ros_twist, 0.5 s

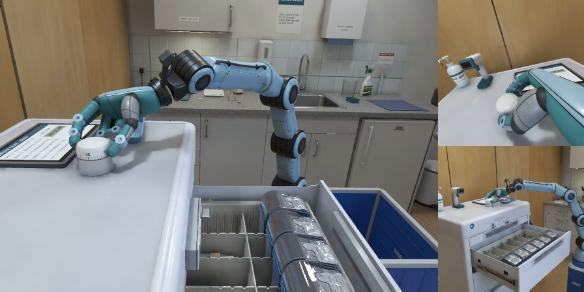R 825 603 1280, 25 73 -63, 96 -26 8, 54, tips 22 20 148, 31 92 149, 9 92 149, -12 50 67, -26 50 61. Camera 617 1155 1515, -5 -92 -39, -100 4 3

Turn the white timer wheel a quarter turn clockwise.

twist: {linear: {x: -0.004, y: 0.002, z: -0.001}, angular: {x: 0.01, y: 0.00, z: -0.72}}
gripper: {position: 0.039}
thumb: {thumb_x: 0.000, thumb_y: 0.000, thumb_z: 0.000}
index: {index_x: 0.000, index_y: 0.000, index_z: 0.000}
middle: {middle_x: 0.000, middle_y: 0.000, middle_z: 0.000}
ring: {ring_x: 0.000, ring_y: 0.000, ring_z: 0.000}
little: {little_x: 0.000, little_y: 0.000, little_z: 0.000}
